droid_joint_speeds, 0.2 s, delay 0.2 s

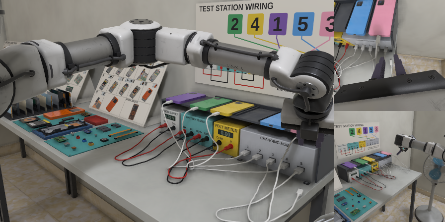R joints 6 98 98 91 -58 -89 -102, 728 -430 145, 65 2 -76, 3 -100 1, 25. Torso joints 638. Camera -11 -479 407, 84 47 -27, 49 -87 -1

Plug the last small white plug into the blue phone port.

[0.16, -0.24, 0.17, -0.15, 0.12, -0.09, -0.37, 0.78, 0.000]
